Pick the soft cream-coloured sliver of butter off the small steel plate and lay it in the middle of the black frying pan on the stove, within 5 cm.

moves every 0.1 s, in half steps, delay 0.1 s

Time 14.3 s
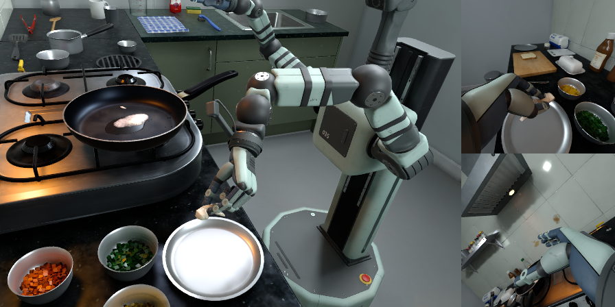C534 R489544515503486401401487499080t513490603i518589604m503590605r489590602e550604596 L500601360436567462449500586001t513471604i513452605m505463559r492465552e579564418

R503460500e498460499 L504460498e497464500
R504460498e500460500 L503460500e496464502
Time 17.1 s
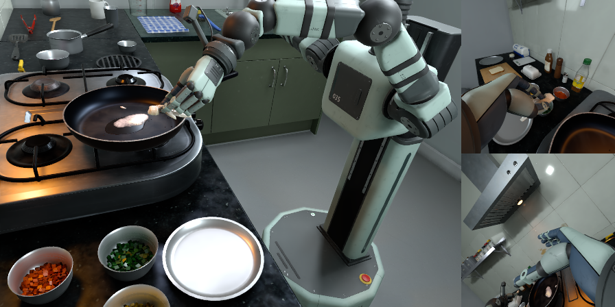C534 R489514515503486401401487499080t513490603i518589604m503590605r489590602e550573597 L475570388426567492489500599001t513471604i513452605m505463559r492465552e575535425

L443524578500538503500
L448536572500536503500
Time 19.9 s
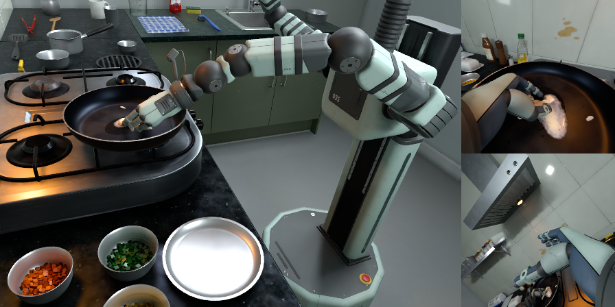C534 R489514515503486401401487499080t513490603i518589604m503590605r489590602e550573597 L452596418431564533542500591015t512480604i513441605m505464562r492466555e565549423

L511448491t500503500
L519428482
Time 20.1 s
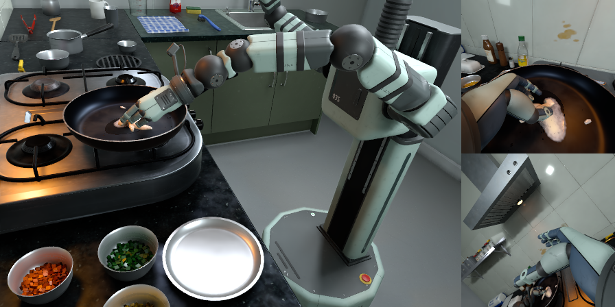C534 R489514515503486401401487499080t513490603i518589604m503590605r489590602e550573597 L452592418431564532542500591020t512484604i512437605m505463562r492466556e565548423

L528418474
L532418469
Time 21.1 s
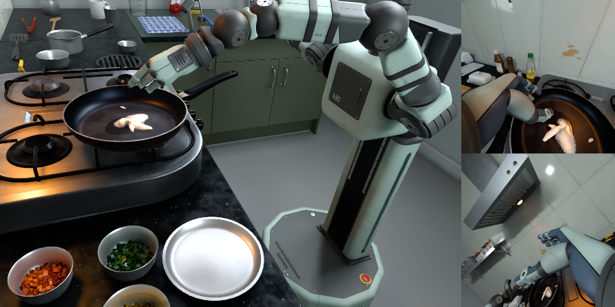C534 R489514515503486401401487499080t513490603i518589604m503590605r489590602e550573597 L461568409431564532542500591022t512485604i512437605m505463563r492466556e576535419

hold
hold
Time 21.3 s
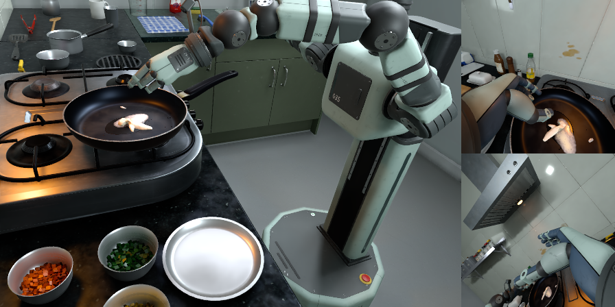C534 R489514515503486401401487499080t513490603i518589604m503590605r489590602e550573597 L461568409431564532542500591022t512485604i512437605m505463563r492466556e576535419

hold
hold
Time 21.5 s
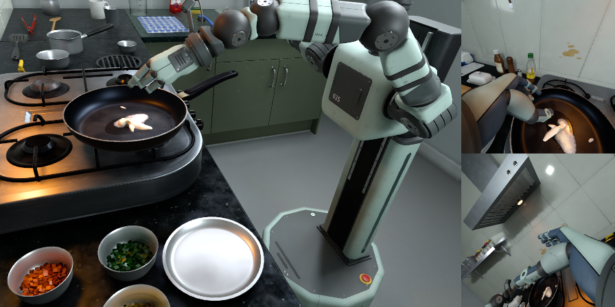C534 R489514515503486401401487499080t513490603i518589604m503590605r489590602e550573597 L461568409431564532542500591022t512485604i512437605m505463563r492466556e576535419

done
